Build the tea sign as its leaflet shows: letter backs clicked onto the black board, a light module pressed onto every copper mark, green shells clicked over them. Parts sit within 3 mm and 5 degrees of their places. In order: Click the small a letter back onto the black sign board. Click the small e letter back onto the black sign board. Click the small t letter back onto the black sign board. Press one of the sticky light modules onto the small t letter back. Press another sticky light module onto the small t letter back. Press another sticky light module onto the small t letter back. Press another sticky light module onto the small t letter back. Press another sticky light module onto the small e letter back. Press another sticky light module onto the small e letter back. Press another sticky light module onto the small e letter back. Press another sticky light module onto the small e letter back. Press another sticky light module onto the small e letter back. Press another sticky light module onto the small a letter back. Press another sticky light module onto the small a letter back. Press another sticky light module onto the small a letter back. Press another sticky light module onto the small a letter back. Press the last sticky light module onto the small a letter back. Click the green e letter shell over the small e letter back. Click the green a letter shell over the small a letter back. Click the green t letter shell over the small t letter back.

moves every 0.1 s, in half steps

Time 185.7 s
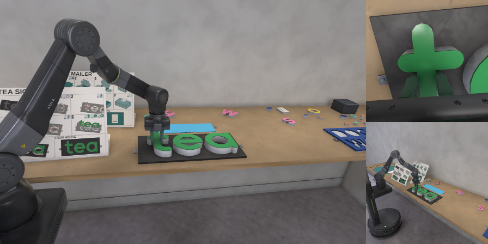C526 R481640475501600500598499519029e424523432

hold
hold
R498526500
R498516500
R498506500
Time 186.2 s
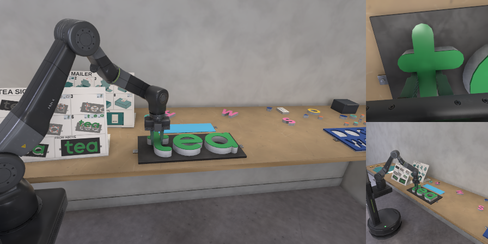C526 R481640475500600500598500519029e424523432

R498496498
hold
R498494500
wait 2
R498494500500500502513
hold
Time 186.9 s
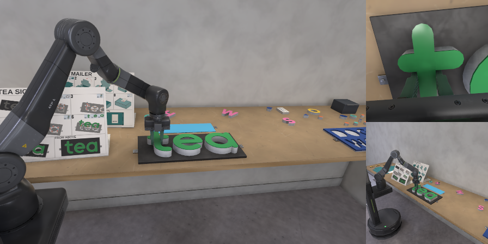C526 R481640475500600500598500519029e424523431

hold
hold
hold
hold
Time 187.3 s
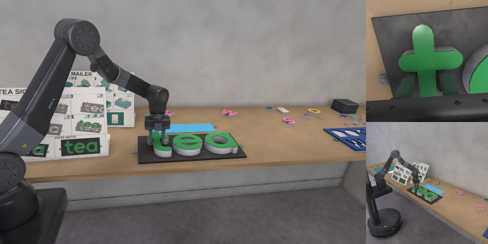C526 R481639475500600500598500519042e424522431

hold
hold
hold
R498500498
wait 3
R498470498
R500438498500500498540
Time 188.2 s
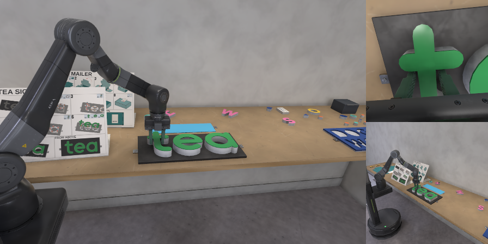C526 R481638475499600500598501519042e423522431

R514416495500500498540
R531410492500500500540
R551402486500500502540
R563398483500500500527
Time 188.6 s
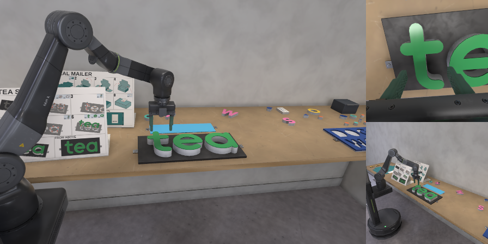C526 R488618474500600500598500519082e422517424

R563402485
R557412488500500500500
R543434489
R529456492
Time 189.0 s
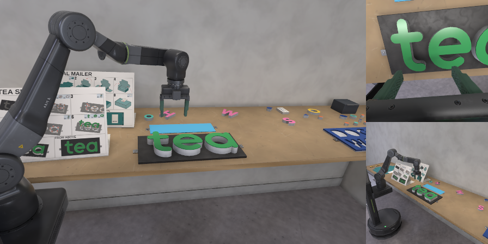C526 R500600471500600500598500519091e425517422

R514478495
R502492498
hold
hold
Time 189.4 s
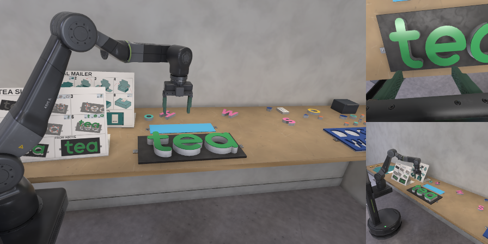C526 R502597470500600500598500519091e426518421

hold
hold
hold
hold
